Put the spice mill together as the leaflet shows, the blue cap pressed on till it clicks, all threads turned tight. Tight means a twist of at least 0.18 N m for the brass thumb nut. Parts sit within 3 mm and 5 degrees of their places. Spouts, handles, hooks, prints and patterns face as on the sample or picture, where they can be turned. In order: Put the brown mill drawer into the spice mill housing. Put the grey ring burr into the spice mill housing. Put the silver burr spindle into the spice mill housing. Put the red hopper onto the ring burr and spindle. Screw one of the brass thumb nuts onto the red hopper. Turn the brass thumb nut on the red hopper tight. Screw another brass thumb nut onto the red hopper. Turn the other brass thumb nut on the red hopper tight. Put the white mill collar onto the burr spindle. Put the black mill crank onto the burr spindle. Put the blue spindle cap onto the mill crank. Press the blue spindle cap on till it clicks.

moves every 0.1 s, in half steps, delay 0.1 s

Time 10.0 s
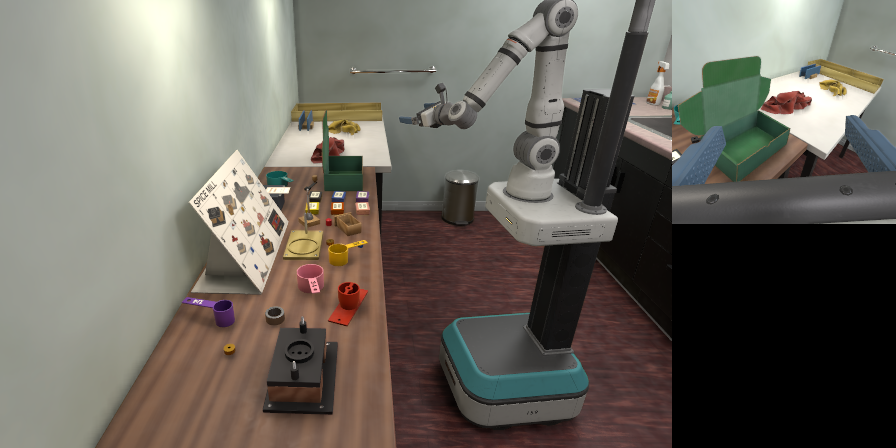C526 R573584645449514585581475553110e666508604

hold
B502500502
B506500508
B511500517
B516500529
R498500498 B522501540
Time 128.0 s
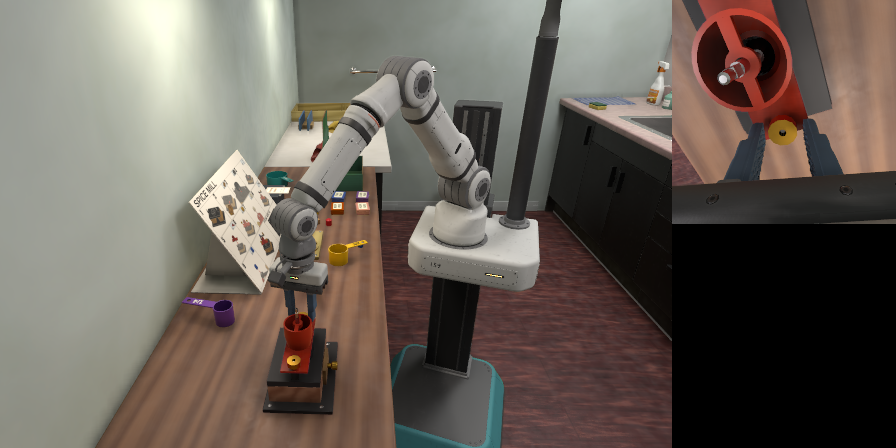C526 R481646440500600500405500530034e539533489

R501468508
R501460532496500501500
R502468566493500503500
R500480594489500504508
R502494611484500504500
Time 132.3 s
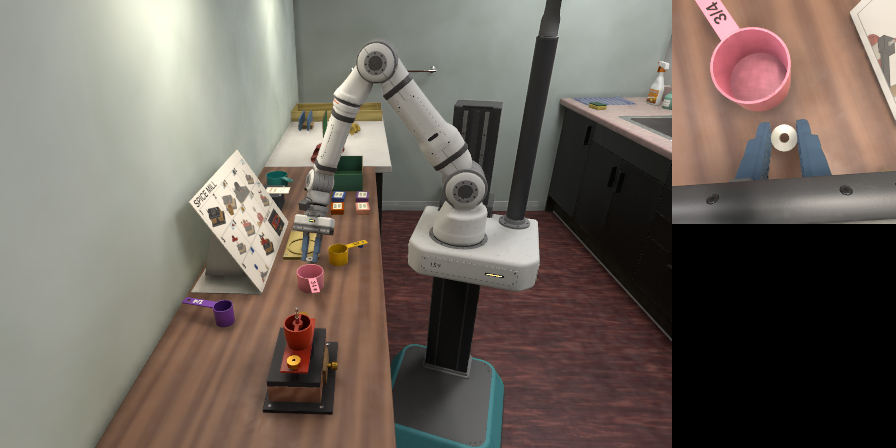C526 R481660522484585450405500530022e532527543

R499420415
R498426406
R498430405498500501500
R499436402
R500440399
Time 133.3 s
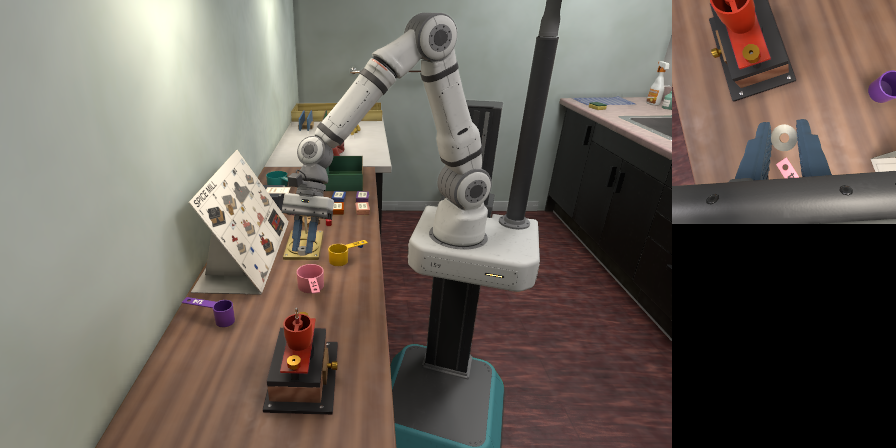C526 R480623469484585451405500530022e558514521

R498464389
R498470387
R499480385
R498500387
R497520398
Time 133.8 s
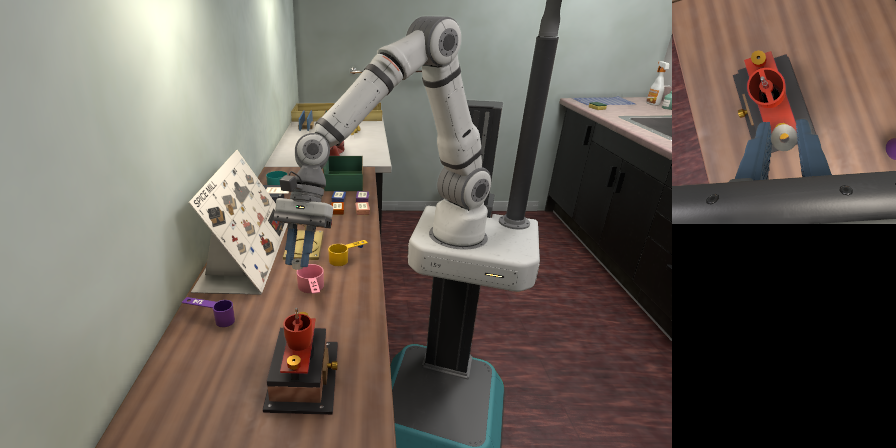C526 R480614438484585451405500530022e557516510

R498534428
R500538461
R499524487
R499508498
hold
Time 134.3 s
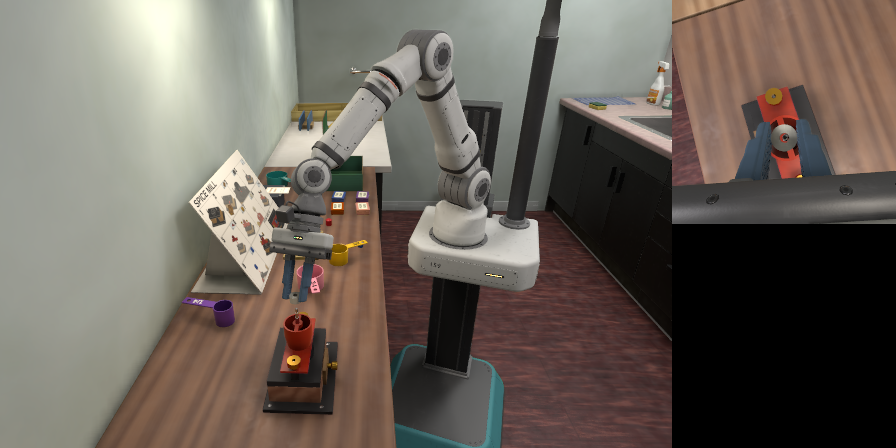C526 R480621421484585450405500530022e551521500

hold
R500514500
R500526500
R500528500
R500524500
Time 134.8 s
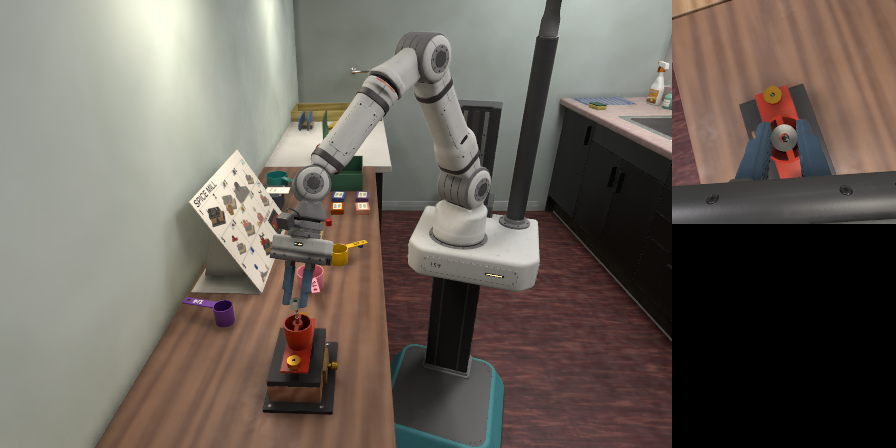C526 R480625421484585450405500530022e550522499

R501522502
R500522500
R500522500
R500520500
R500520500
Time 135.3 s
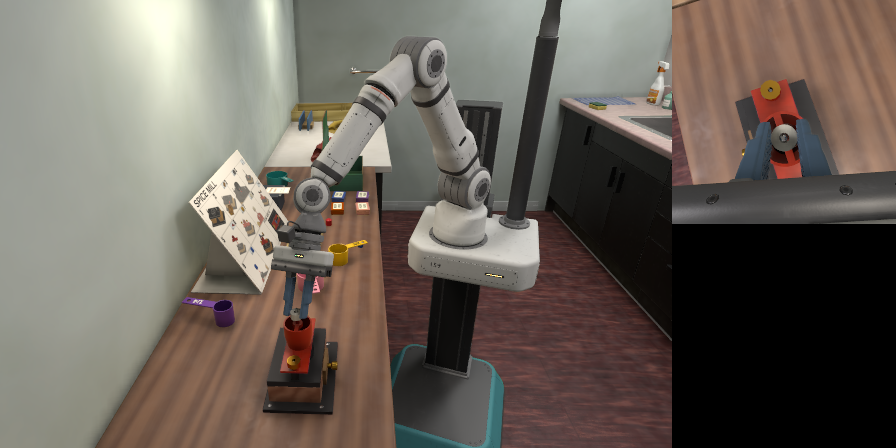C526 R480631421484585450405500530022e547524497

R500528500
hold
R500526500
hold
hold
R500514500
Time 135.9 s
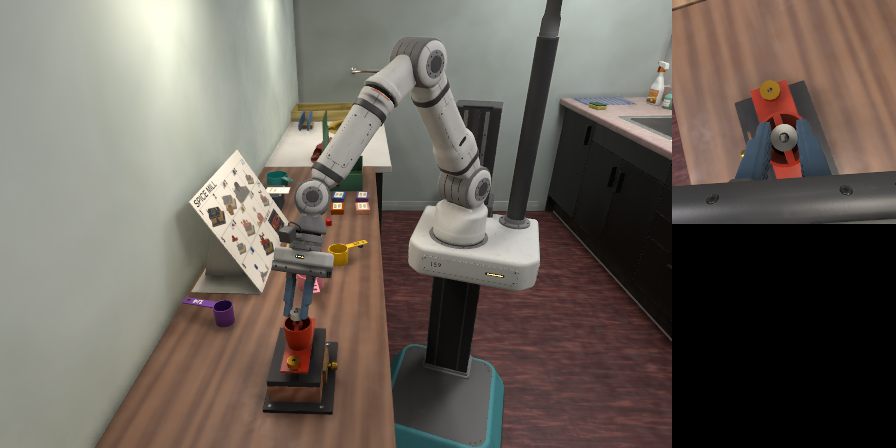C526 R480631421483584449405500531022e547525497

R500504500
R500496500
R500488500
R500488500
hold
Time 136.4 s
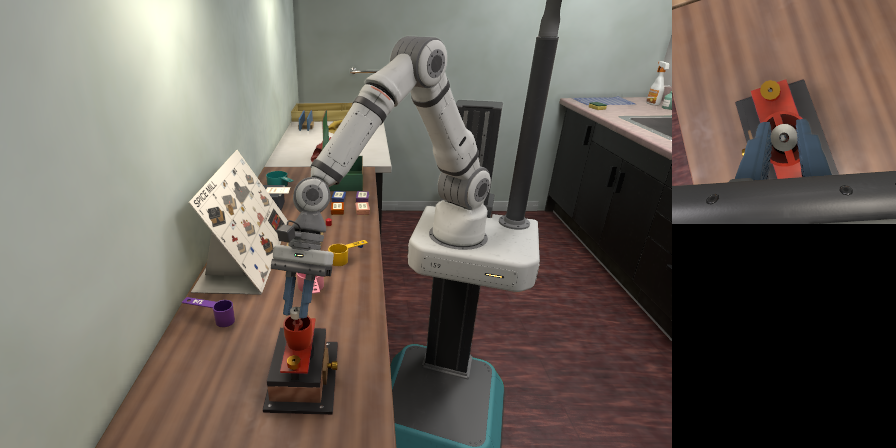C526 R480630421484585450405500530022e548524497

hold
R500508500
R502518499
R499524498
R499522498
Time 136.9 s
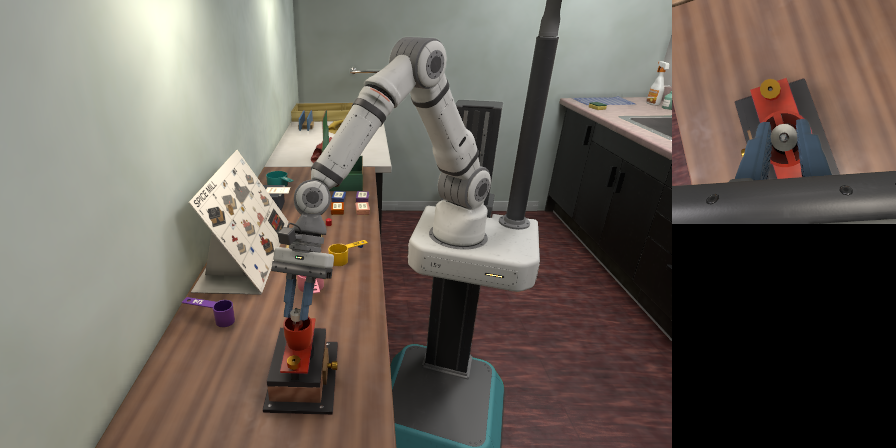C526 R480633421484585450405500530022e547525497

R500512500
hold
hold
R500502500500500500514
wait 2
R500500500
